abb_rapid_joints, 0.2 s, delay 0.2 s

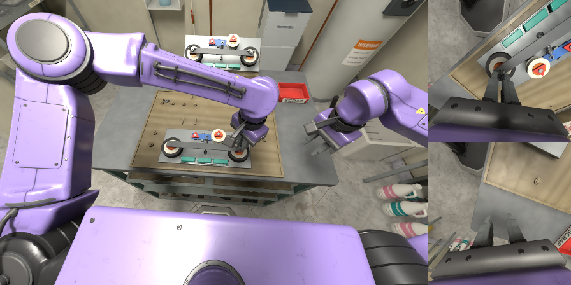R joints 153 79 39 135 69 111 -105, 357 -285 122, 0 0 -100, 87 50 0, 31. L joints 119 6 73 103 -39 -85 65, 364 -73 101, 0 0 -100, 74 67 0, 12. Torso joints 728. Base. Head 4 61. Camera 115 5 546, 48 3 -88, 7 -100 0
T_ROB_R: MoveAbsJ [152.8,79.0,38.7,134.8,68.8,110.7,-104.7], vmax, fine, tool0;
T_ROB_R: g_MoveTo 31.4;
T_ROB_L: MoveAbsJ [119.5,6.2,73.3,103.3,-38.5,-85.3,65.3], vmax, fine, tool0;
T_ROB_L: g_MoveTo 12.2;
Set_torso [727.9];
Set_base [0.0,0.0,0.0];
Set_head [4.1,61.1];

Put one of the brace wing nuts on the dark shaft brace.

T_ROB_R: MoveAbsJ [152.9,79.0,38.7,134.6,68.9,110.8,-104.9], vmax, fine, tool0;
T_ROB_L: MoveAbsJ [118.2,6.0,73.1,103.3,-40.0,-85.1,65.6], vmax, fine, tool0;
T_ROB_L: g_MoveTo 0.0;
Set_torso [726.6];
